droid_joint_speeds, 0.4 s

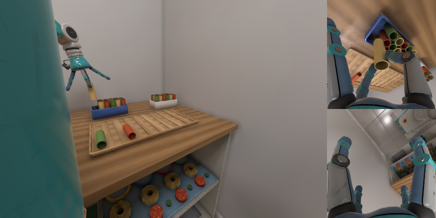R joints 147 53 -123 89 143 -82 -47, 450 -178 347, 0 0 -100, 0 100 0, 126, tips 0 -73 123, 72 0 123, 0 72 123, -72 0 123. L joints 83 135 -101 86 -58 70 42, 208 732 173, 24 -4 -97, 16 99 0, 24, tips 0 19 123, 92 0 112, 0 -19 123, -93 0 112. Torso joints 335. Base. Head 50 17. Camera 137 72 220, 61 74 -30, 77 -64 0

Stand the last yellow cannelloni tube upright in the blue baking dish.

[0.00, 0.00, 0.00, 0.00, 0.00, 0.00, 0.00, 0.00, 0.000, 0.000, 0.000, 0.000, 0.000, 0.000, 0.000, 0.000, 0.000, 0.000, 0.000, 0.000, -0.03, -0.03, 0.00, -0.08, 0.02, -0.02, 0.12, 0.83, 0.000, 0.000, 0.000, 0.000, 0.000, 0.000, 0.000, 0.000, 0.000, 0.000, 0.000, 0.000, 0.000, 0.000, 0.000, 0.000, 0.00, 0.00]
